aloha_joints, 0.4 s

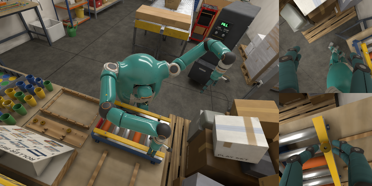R joints 99 32 -65 72 -92 98 -77, 538 -32 147, 1 -1 -100, 73 -68 1, 34, tips 0 -26 146, 12 25 147, -12 25 147. L joints 62 133 -28 117 -47 99 -43, 253 418 337, 0 0 -100, 45 -89 0, 126, tips 0 75 145, 12 -74 147, -12 -74 147. Torso joints 469. Base. Camera 769 -264 930, -64 23 -73, 21 97 12
[1.085, 2.319, -0.491, 2.040, -0.821, 1.726, -0.753, 1.00, 0.000, 0.075, 0.145, 0.012, -0.074, 0.147, -0.012, -0.074, 0.147, 1.723, 0.555, -1.135, 1.248, -1.610, 1.709, -1.349, 0.27, 0.000, -0.026, 0.146, 0.012, 0.025, 0.147, -0.012, 0.025, 0.147, 0.469, 0.000, 0.000, 0.000]

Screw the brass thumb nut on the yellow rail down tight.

[1.085, 2.319, -0.490, 2.040, -0.822, 1.726, -0.752, 1.00, 0.000, 0.075, 0.145, 0.012, -0.074, 0.147, -0.012, -0.074, 0.147, 1.728, 0.562, -1.150, 1.254, -1.599, 1.694, -2.325, 0.18, 0.000, -0.021, 0.146, 0.012, 0.020, 0.147, -0.012, 0.020, 0.147, 0.469, 0.000, 0.000, 0.000]
